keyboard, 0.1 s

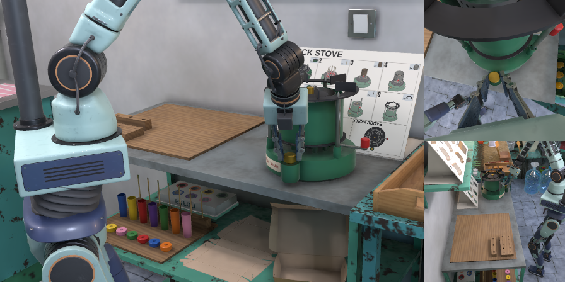R 165 458 1276, 11 88 47, 98 -1 -20, 30. Base. Camera 1408, -2 31 95, 100 5 0

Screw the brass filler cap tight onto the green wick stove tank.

> a1 w1 e8 x3
